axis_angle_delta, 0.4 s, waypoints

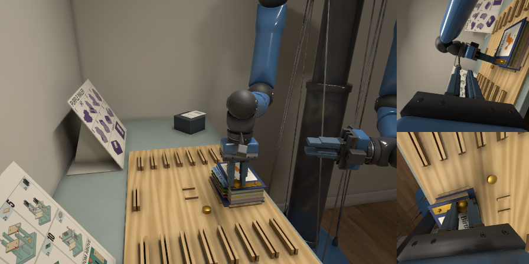R 493 -156 86, 0 0 -100, 58 -81 0, 24. L 439 18 210, 41 -91 4, -10 -8 -99, 16. Base. Camera 1136 71 489, -82 -45 -36, -49 87 1

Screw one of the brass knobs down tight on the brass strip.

right position: 0.0 0.0 0.0; rotation: 0.00 0.00 -1.00 17.5; gripper: 0.0
left position: 0.0 0.0 0.0
base: 0.0 0.0 0.0
